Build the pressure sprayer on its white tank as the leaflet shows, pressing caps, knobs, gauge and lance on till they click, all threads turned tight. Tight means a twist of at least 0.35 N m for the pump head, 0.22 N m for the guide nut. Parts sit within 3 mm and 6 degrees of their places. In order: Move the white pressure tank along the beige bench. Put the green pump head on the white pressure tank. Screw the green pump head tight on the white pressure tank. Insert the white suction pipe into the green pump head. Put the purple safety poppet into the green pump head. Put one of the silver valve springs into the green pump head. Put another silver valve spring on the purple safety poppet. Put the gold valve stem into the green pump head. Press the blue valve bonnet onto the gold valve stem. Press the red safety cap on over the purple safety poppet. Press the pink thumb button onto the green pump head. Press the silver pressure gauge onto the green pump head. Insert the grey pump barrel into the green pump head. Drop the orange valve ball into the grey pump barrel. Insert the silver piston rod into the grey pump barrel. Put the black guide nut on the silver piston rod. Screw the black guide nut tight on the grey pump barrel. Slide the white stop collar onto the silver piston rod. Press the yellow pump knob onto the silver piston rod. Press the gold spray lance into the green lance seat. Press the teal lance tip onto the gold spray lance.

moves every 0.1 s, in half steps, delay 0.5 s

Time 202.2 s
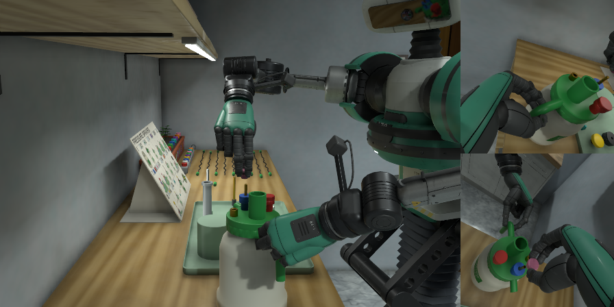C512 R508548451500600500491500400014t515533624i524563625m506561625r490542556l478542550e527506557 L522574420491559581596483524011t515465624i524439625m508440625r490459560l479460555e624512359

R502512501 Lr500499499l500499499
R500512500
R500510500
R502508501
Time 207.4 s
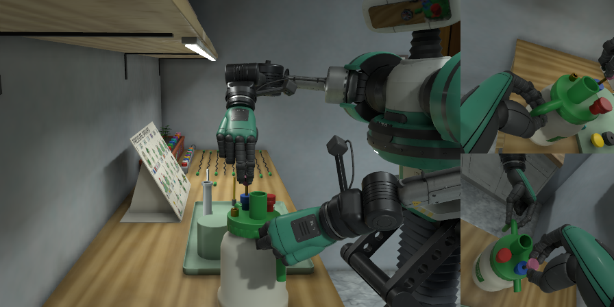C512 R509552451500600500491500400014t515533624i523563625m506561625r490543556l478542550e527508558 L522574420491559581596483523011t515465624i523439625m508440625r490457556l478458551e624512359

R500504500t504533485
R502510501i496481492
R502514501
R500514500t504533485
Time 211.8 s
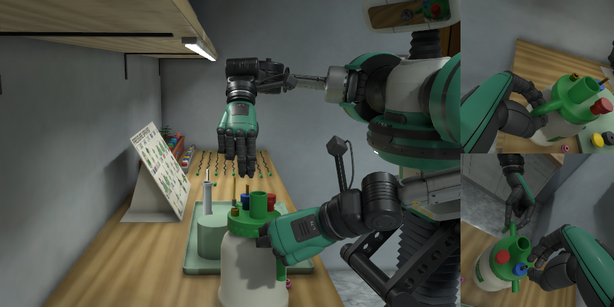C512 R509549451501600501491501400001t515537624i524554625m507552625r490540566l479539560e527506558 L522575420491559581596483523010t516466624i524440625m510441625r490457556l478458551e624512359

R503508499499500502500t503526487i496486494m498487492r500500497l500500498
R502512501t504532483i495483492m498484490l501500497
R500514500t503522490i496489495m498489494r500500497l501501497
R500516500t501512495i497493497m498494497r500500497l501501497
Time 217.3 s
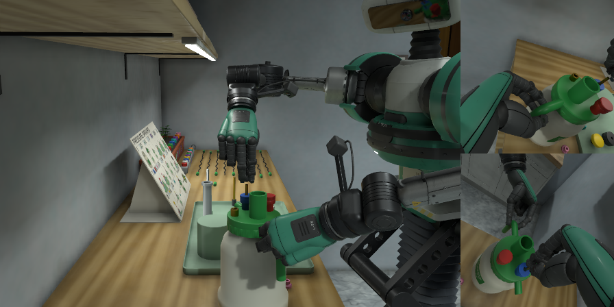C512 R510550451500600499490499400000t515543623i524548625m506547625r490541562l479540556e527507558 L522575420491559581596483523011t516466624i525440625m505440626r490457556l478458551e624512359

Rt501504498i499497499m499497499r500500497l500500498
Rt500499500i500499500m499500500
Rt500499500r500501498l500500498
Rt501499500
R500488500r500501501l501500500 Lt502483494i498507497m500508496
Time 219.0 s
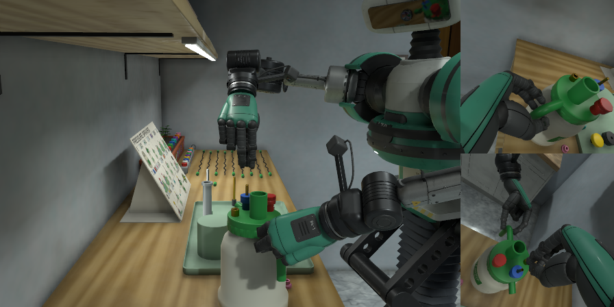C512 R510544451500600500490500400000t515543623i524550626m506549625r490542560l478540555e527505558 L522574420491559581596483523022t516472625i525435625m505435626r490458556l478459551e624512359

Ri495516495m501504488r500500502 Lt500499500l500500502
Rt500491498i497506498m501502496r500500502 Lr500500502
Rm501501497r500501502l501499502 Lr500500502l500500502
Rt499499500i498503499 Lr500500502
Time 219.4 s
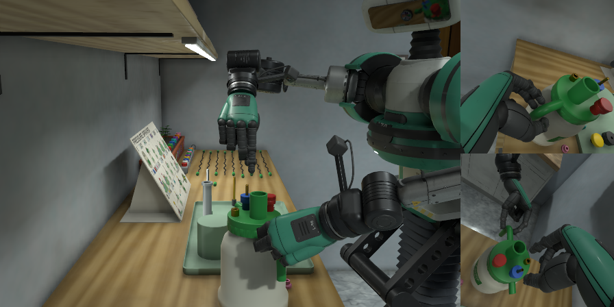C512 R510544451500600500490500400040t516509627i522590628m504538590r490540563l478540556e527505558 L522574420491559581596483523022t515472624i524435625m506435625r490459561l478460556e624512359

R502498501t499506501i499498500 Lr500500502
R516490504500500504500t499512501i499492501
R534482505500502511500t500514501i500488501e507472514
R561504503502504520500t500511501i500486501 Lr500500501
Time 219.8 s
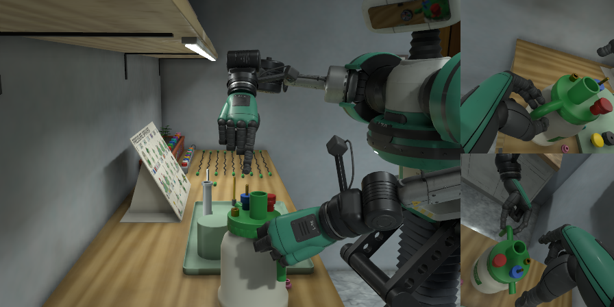C512 R510544451500600500490500400071t516487623i516604624m506543575r490540565l478540559e527505558 L522574420491559581596483523021t515471624i524435625m506435625r490459563l478460558e624512359

R584540502505506530500i500487500
R593574499507506535500i500488500
R587586494506506537500t500502498i500489500
R575596490505506536500t500507499i500488500
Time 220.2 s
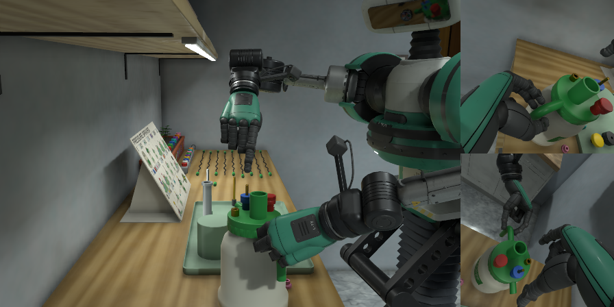C512 R511543451498600500490499400061t514495624i515598625m506544574r490540566l479539560e527505558 L522575420491559581596483523021t515471624i524435625m506435625r490459565l478460559e624512359

R567600489505506536500t500510500i500495500
R558604489506506537500t500511500i500494500
R551608491506506537500t500511500e491550395
R538614496506506537500t500510500
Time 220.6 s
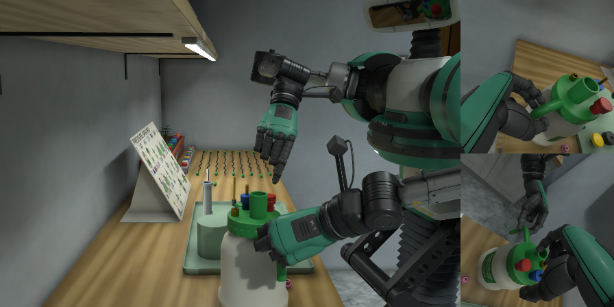C512 R529555452474597504486501401042t515504625i515580625m506544574r490540566l479539560e528500558 L522574420491559581596483523021t515471624i524435625m506435625r490459566l478460559e624512359

R524614505506506537500t501510498i501487497r500500499l500500499e509590419
R498604525508504538500t500499500i500499500r499500500l500499500e513612469
R473592545508504538500t500500501l500499500e515614515
R466576547508504529500t500499501i499506501l500500501e516594535
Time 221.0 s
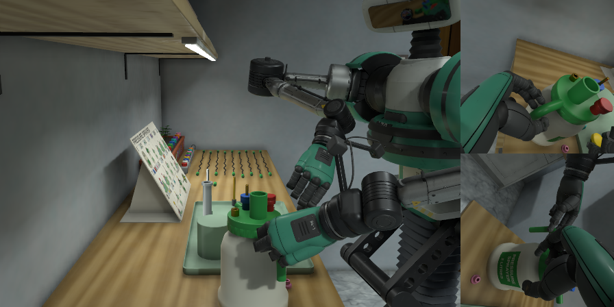C512 R539573450454588509482501402027t515516625i515572626m506544574r490540566l479539560e525505545 L522575420491559581596483523021t515471624i524435625m506435625r490459566l478460559e624512359

R476556531503504519500e516568530
R488534514503502510500e511538515
Re506516507
Rl500500499
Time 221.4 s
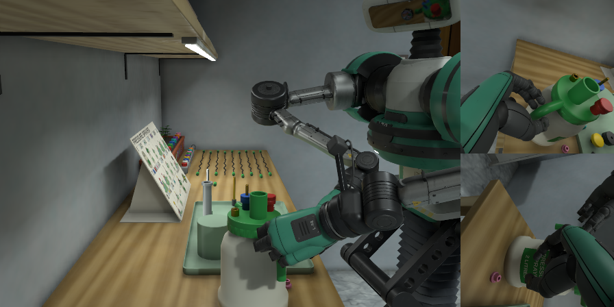C512 R540597454431571515478500402019t515522624i515568625m506544574r490540566l479539560e527528532 L522575420491558581596483523021t515471624i524435625m506435625r490459566l478460559e624512359

hold
hold
hold
hold
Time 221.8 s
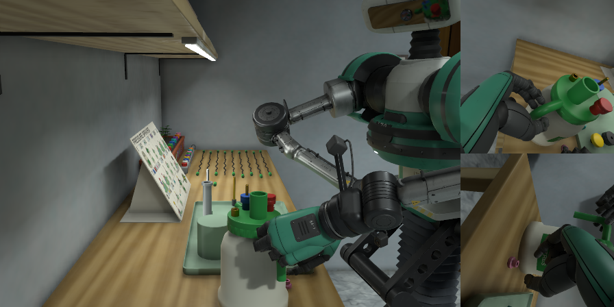C512 R536604458425564518477500403018t515523625i515570625m506544574r490540566l479539560e530538536 L522574420491559581596483523021t515471624i524435625m506435625r490459566l478460559e624512359

R500506500t500504500i500496500
R497516501t501516496i502485496m500500499r500500499e505520513
R495524502t500503500i500498500m500500501r501500500e511534522
R492528503t501514496i502488496m500500499r500500499e515538528
R492528503498498499500t499494502i499505502m500500501r500500501e514532523
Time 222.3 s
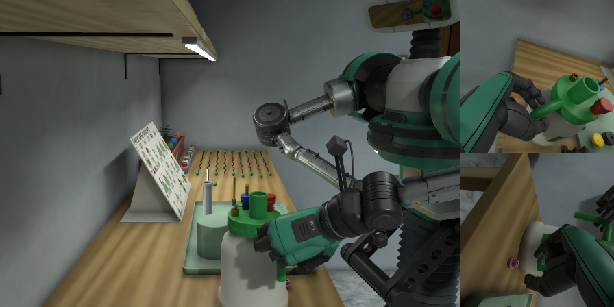C512 R536604458425564518477500403018t515523625i515570625m506544574r490540566l478539559e530538536 L522575420491559581596483523021t515471624i524435625m506435625r490459566l478460559e624512359

R491528505t499494501e511524520
R492522503e506516511
R493514501500500500500
R496508500
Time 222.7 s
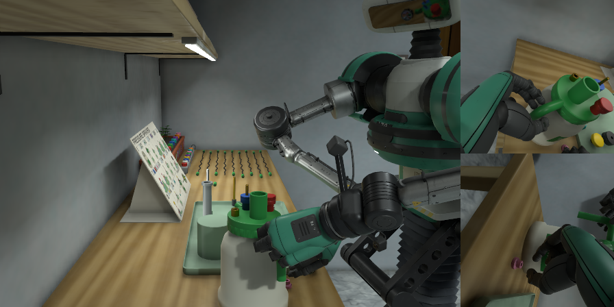C512 R536608458426564518477500403006t516532623i516563624m506543574r490540566l478539559e532543539 L522575420491559581596483523021t515471624i524435625m506435625r490459566l478460559e624512359

hold
hold
hold
R503500499
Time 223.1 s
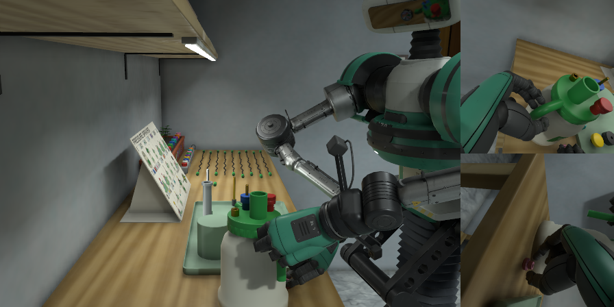C512 R534613459426565517477500403012t515528624i515565626m506544575r490540566l478539559e533547542 L522574420491559581596483523021t515471624i524435625m506435625r490459566l478460559e624512359

R504500500
hold
hold
hold
Rt500505500i500495500
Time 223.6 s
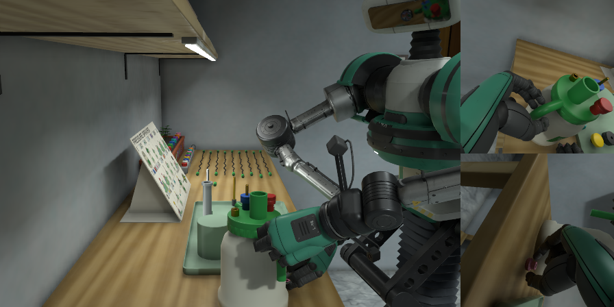C512 R533613459426565517477500403012t515527624i515565626m506544575r490540566l478539559e533547542 L522574420491559581596483523021t515471624i524435625m506435625r490459566l478460559e624512359

hold
Ri500494500
Rt500504500i500494500
Rt501502500i501496499r500500499
Rt501504499i501496498m500500497r500500497l501500498
R500498500
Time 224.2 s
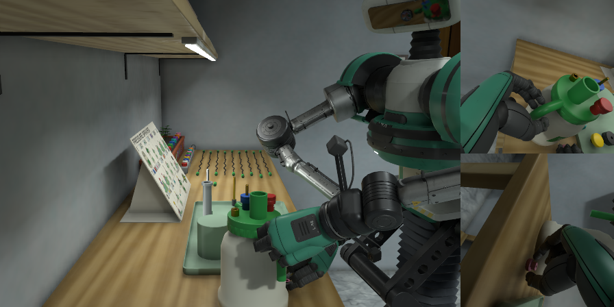C512 R534613459426565517477500403011t515528624i515565626m506544575r490540566l478539559e533547541 L522574420491559581596483523021t515471624i524435625m506435625r490459566l478460559e624512359

Rt501507499i501495499m500500497r500500497l501500498
R498494499t501506499m500500497r500501497l500501498
R498490499
R500486500
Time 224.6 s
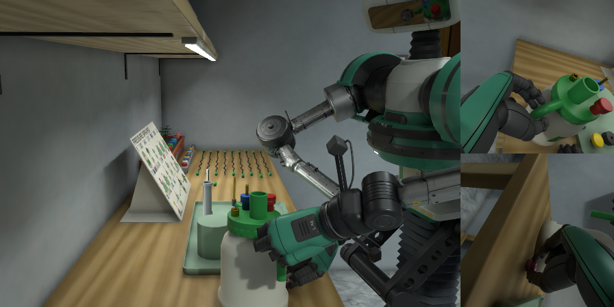C512 R534613459426565517477500403005t514531625i515560626m506544575r490540566l478539559e533547541 L522574420491559581596483523021t515471624i524435625m506435625r490459566l478460559e624512359

R500482500
R500484500
R500490500
hold
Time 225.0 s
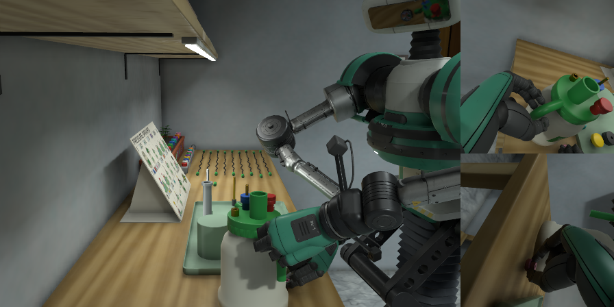C512 R534613459426565517477500403003t515533624i516559626m506544570r490541562l479540556e533546542 L522574420491559581596483523021t515471624i524435625m506435625r490459566l478460559e624512359

hold
hold
R500472500
R504442502500500496500e487472510
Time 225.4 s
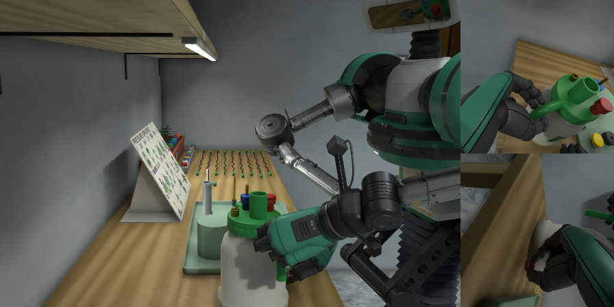C512 R534610459426565517477500403003t515533625i516559626m506544570r490541561l479540556e533546542 L522574420491559581596483523021t515471624i524435625m506435625r490459566l478460559e624512359

R510420513496504483500e486460529
R514416525492506471500e488458551
R495414533490508466500e491452574
R469418533491508464500e496446585
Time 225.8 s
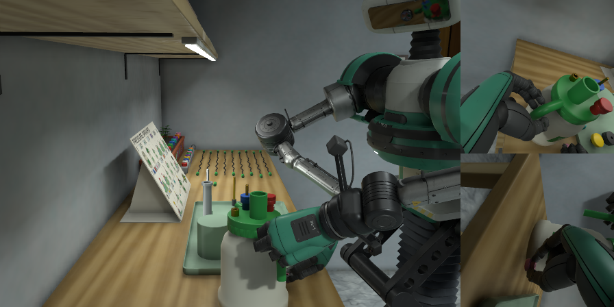C512 R534608459426565517477500403003t515533625i516559626m506544570r490541561l479540556e532545542 L522575420491559581596483523021t515471624i524435625m506435625r490459566l478460559e624512359

R447420530491508464500t501506498i500494498m500500498r500500499l500500499e502440590
R438424529489508463500r500501498e511442589
R437424528488508465500t501507498i501493498m500500498l500501498e518444579
R438424529488508465500t500508498i501492498m500500498r500501498
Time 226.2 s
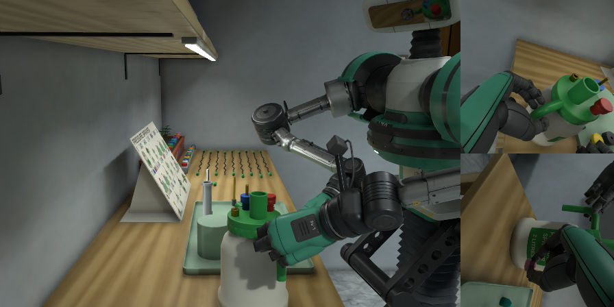C512 R536594462436575516475500403003t515533625i516559626m506544569r490541561l479540556e530539548 L522575420491559581596483523021t515471624i524435625m506435625r490459566l478460559e624512359

R442424530487508464500m500500497l500501498
R448422533487508462500t500506498i501493498
R456418534487508464500i501494498m500500499
R465418533486506466500l501500500
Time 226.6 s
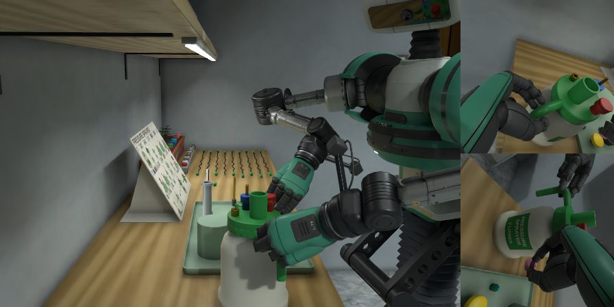C512 R525577469460591513469500405003t516534624i516558626m506544568r490542560l478540554e532525569 L522574420491559581596483523021t515471624i524435625m506435625r490459566l478460559e624512359

R477434530488506471500m500500501
R486452523491504479500t501505499i501495499r500500501l501499501
R495476511496502488500m500500502
Rl500499502
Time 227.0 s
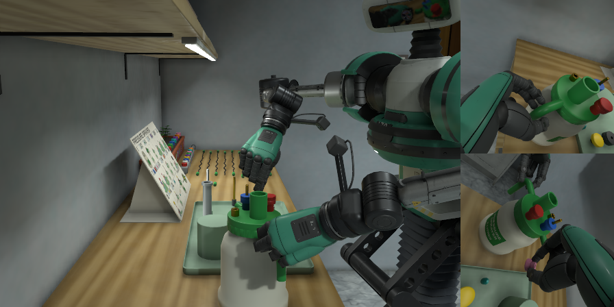C512 R515561475484599506464500407003t515533624i516558626m507544565r490542558l478541553e536517580 L522575420491559581596483523021t515471624i524435625m506435625r490459566l478460559e624512359

R501500498t500504499r500499501
hold
hold
R481508505497498492500
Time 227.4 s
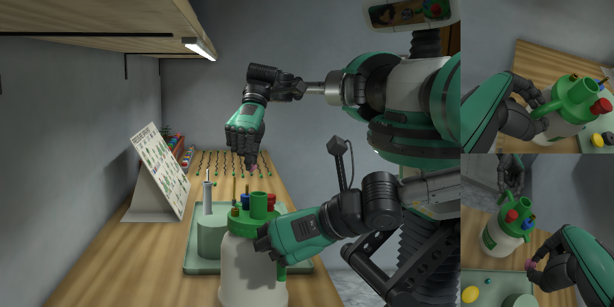C512 R512551479499600500461499408003t516534624i516559626m507544566r490542559l479540553e539514585 L522574420491559581596483523021t515471624i524435625m506435625r490459566l478460559e624512359

R460514507494496482500
R438522509489496474500e492516488
R428526507487494469500
R426538511486494466500
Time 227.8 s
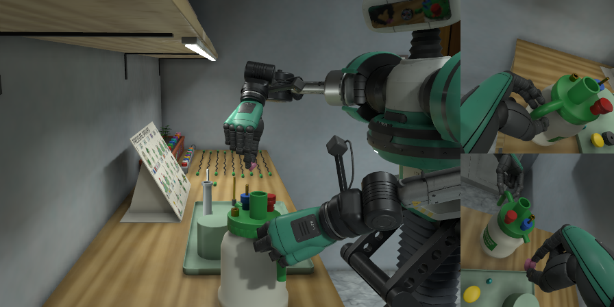C512 R512551479500600500461500408003t516533624i516558626m507544567r490541560l478540555e539514584 L522575420491559581596483523021t515471624i524435625m506435625r490459566l478460559e624512359

R435546517488494467500
R444554527488494467500
R453558535488494467500t500506499i501494498
R462562541488494467500i501493497r500501499l500501499
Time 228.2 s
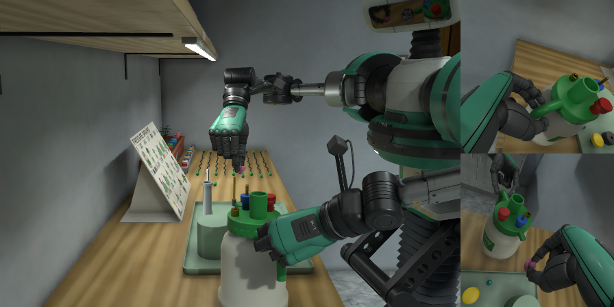C512 R502555480516599494464501407003t516533624i516558626m507544567r490541560l478540555e538517582 L522575420491559581596483523021t515471624i524435625m506435625r490459566l478460559e624512359

R470562546489494468500t500508498i501492497m500500499
R480562550489494468500t500509498m500500498r500501498l500501498
R486562555489494468500
R494558556490494466500m500500498
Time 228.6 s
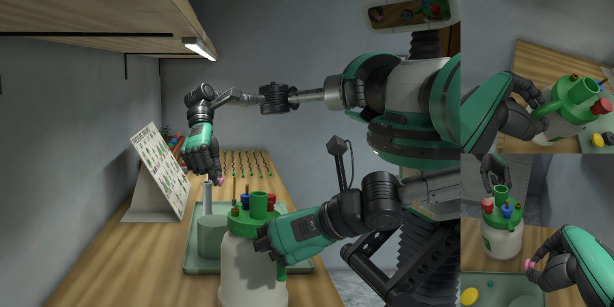C512 R491564485540591487469500405003t515533624i516558626m507544567r490541560l478540555e535526576 L522574420491559581596483523021t515471624i524435625m506435625r490459566l478460559e624512359

R501556555492494467500r499500499
R506548539495494476500
R504540521497496486500t501506498i501494499
R503522508t501505498i501495499m500500502r500500501l501499501
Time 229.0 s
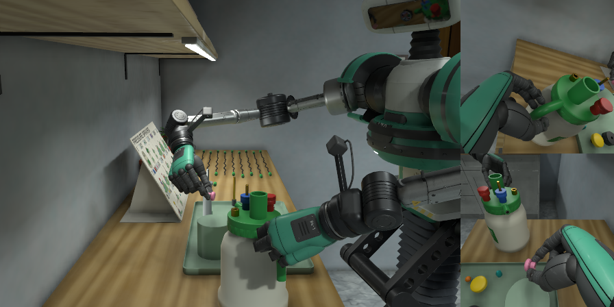C512 R487577494560578483473500404002t515534625i516558625m507544566r490542558l478541553e534533569 L522575420491559581596483523021t515471624i524435625m506435625r490459566l478460559e624512359

Rr500500502
Rt500505499m500500502l501499502
Rm500500502r500499501
hold
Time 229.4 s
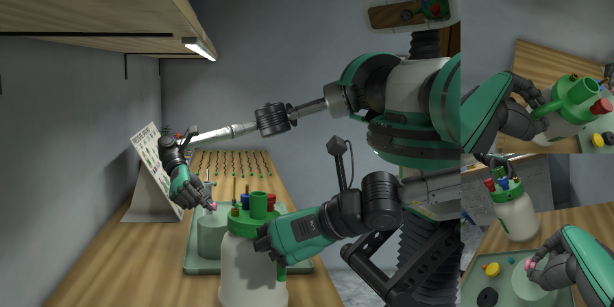C512 R488586502574565482477500403002t515534625i516558626m507544565r490542558l478541553e533539561 L522574420491559581596483523021t515471624i524435625m506435625r490459566l478460559e624512359

R500504500
R502514496
R504516495
hold
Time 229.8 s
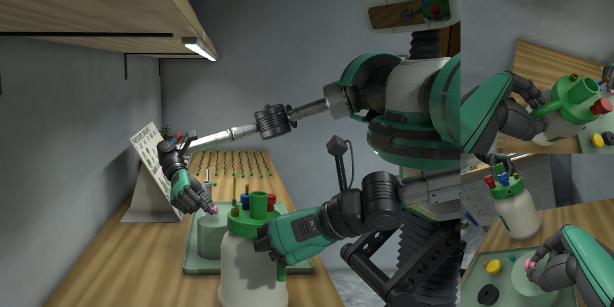C512 R488587503574565482477500403003t515533625i516558626m507544567r490542560l479540554e533539561 L522574420491559581596483523021t515471624i524435625m506435625r490459566l478460559e624512359

hold
hold
R500502500e497494497
R500504500
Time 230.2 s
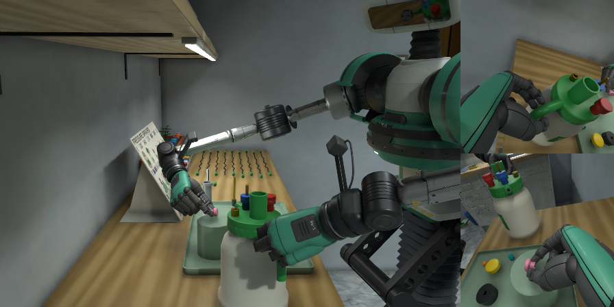C512 R488590502574565482477500403003t515534625i516558626m507544568r490541560l479540555e533540560 L522575420491559581596483523021t515471624i524435625m506435625r490459566l478460559e624512359

R500504500
R500504500
R500504500
R500504500
R502504501
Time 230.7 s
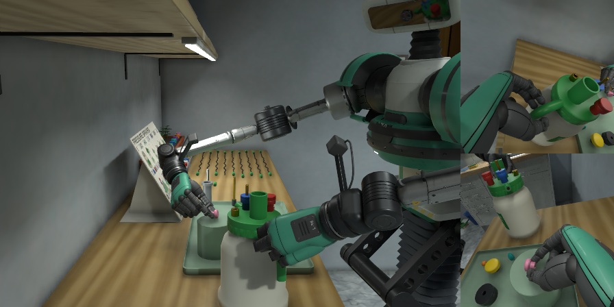C512 R488590502574565482477500403003t515534625i516558626m507544568r490541560l479540555e532539559 L522574420491559581596483523021t515471624i524435625m506435625r490459566l478460559e624512359

R502504501
R500506500
R500498500
hold
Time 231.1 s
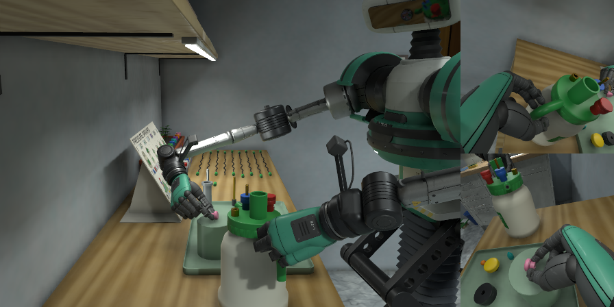C512 R488591502574565482477500403003t515534625i516558626m507544568r490541560l479540555e532539559 L522575420491559581596483523021t515471624i524435625m506435625r490459566l478460559e624512359

R502498501
hold
hold
hold
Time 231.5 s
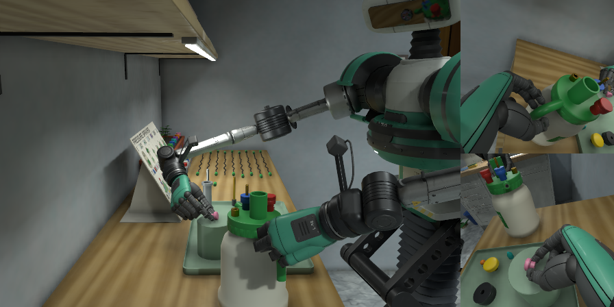C512 R488592502574565482477500403003t516534625i516558626m507544568r490541560l479540555e532540558 L522574420491559581596483523021t515471624i524435625m506435625r490459566l478460559e624512359

Rt500503499i500496499
Rt500501500i500499500
Rt500499500i500501500
Rt500498500i500501500
